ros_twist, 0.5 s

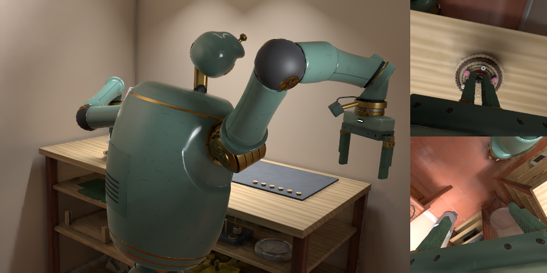R 324 -422 278, 0 0 -100, 0 100 0, 110. L 97 724 106, 1 -1 -100, -37 93 -1, 12. Base. Camera -490 -1164 565, 46 86 -22, 88 -47 5

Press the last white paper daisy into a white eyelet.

right_twist: {linear: {x: 0.000, y: 0.000, z: 0.000}, angular: {x: 0.00, y: 0.00, z: 0.00}}
right_gripper: {position: 0.110}
left_twist: {linear: {x: -0.005, y: 0.007, z: -0.012}, angular: {x: 0.00, y: 0.00, z: 0.01}}
left_gripper: {position: 0.000}
cmd_vel: {linear: {x: 0.000, y: 0.000}, angular: {z: 0.000}}
